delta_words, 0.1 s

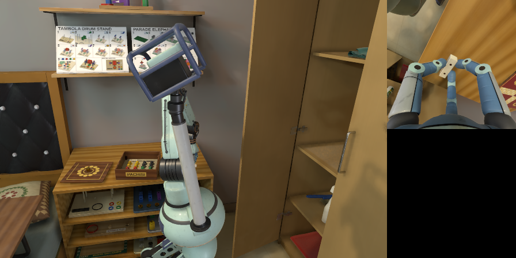R -5 802 1452, 0 100 1, -29 -1 96, 20, tips 0 -20 146, 14 9 146, -15 9 146. Base. Camera 858, 0 36 93, 100 -1 0

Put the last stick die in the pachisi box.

R left 30 up 29 away 13 tipaway 1 cw 2 close 15t500505498i500496499m500498500 B500500500
